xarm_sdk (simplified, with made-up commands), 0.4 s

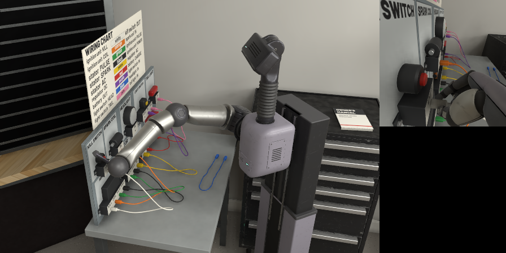R 591 -207 239, 41 -57 -71, -81 -59 0, 0, tips 2 36 101, 14 51 106, 6 37 53, -9 37 47. Base. Camera 809 1054 1122, -35 -80 -49, -91 40 -1
arm.set_servo_cartesian([591.3, -207.1, 239.1, 179.6, -44.8, -53.8])
arm.set_gripper_position(0)
arm.move_thumb(1.9, 36.2, 100.7)
arm.move_index(13.6, 51.4, 106.0)
arm.move_middle(5.5, 37.3, 52.7)
arm.move_ring(-9.1, 36.7, 46.7)
base.move(0.0, 0.0, 0.0)

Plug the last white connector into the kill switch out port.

arm.set_servo_cartesian([586.6, -209.0, 236.2, 180.0, -44.7, -53.4])
arm.set_gripper_position(2)
arm.move_thumb(1.9, 34.9, 100.8)
arm.move_index(13.8, 53.2, 106.3)
arm.move_ring(-9.1, 36.7, 46.6)
